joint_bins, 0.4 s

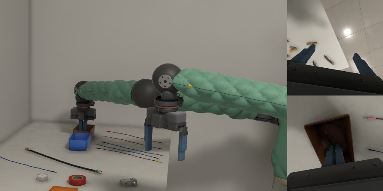R joints 99 21 96 87 81 81 38, 456 -959 843, 0 0 -100, -57 82 0, 5. L joints 104 8 -90 69 102 -97 61, 877 -135 1045, 0 0 -100, 0 100 0, 110. Torso joints 507. Base. Camera 1904 679 1456, -74 -65 -19, -66 75 4

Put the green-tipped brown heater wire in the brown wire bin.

128 128 128 128 128 128 128 1 128 128 128 128 128 128 128 255 128 128 128 128
